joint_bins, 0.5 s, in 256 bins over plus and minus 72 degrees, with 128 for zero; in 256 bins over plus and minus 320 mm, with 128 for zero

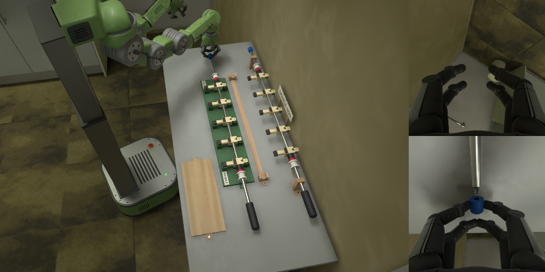R joints -28 45 15 26 156 95 18, 611 109 49, 5 13 -99, -94 33 0, 18, tips 19 -17 145, 18 17 146, -18 5 141, -18 -4 141. L joints 21 12 20 74 132 90 139, 600 490 100, 35 51 -79, -91 0 -40, 41, tips 18 28 147, 18 -28 147, -18 -28 146, -18 28 147. Torso joints 795. Base. Camera -82 -1095 1231, 27 50 -82, 87 -49 -1

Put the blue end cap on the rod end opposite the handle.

130 117 137 135 126 134 124 5 128 128 128 128 128 128 128 128 128 128 128 128 128 128 128 128 128 128 128 83 128 128 128 128 128 128 128 128 128 128 128 128 128 128 128 128
